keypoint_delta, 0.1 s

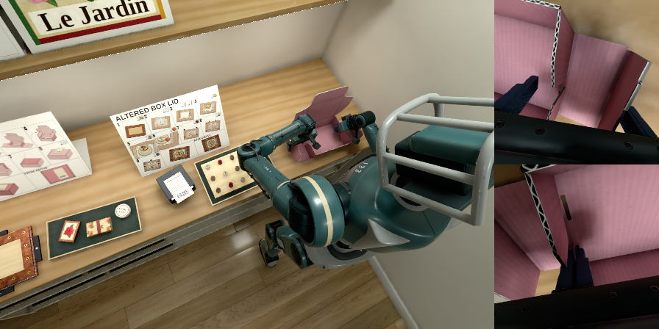R 560 1034 669, -14 93 34, -93 0 -38, 2. L 357 1029 566, 18 98 7, -91 19 -37, 110. Base. Camera 1063, 9 91 40, 100 -9 0

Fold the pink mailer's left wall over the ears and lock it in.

R499506501494502492502502495 L509480504504502503504498500 B500500500
